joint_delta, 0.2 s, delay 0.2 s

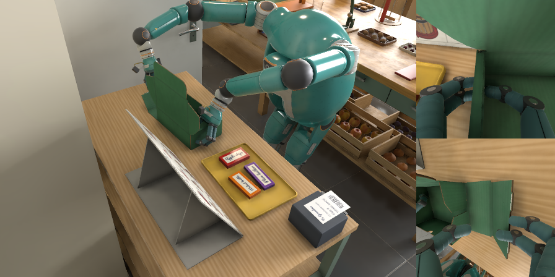R joints 96 56 -81 59 -54 78 -83, 599 -201 65, -7 47 -88, 17 -86 -48, 47, tips 0 -31 129, 12 43 130, -12 23 128. L joints 113 46 -110 106 -130 65 21, 589 115 22, 66 12 -75, 16 -99 -2, 8, tips 0 7 127, 12 -18 134, -12 -18 133. Torso joints 455. Base. Camera 1040 992 888, -38 -66 -65, -87 48 2

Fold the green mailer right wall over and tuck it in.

R502511517549512476515490t500500500i500473495m500513505 L503488504500498505506492t500500500i500512494m500512495 T499 B500500500
